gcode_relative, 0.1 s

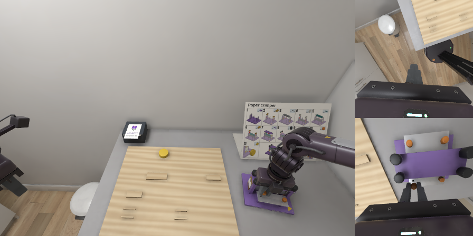R 323 -451 100, 0 0 -100, -50 -86 0, 15. L 442 266 350, -1 0 -100, -71 -70 1, 0. Base. Camera 136 -29 735, 73 -25 -64, -32 -95 0

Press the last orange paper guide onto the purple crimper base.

T1 G91 G1 X1.0 Y0.3 Z-3.2 A0.0 B0.0 C0.0 S8.9
T2 G91 G1 X0.0 Y0.0 Z0.0 A0.0 B0.0 C0.0 S0.2
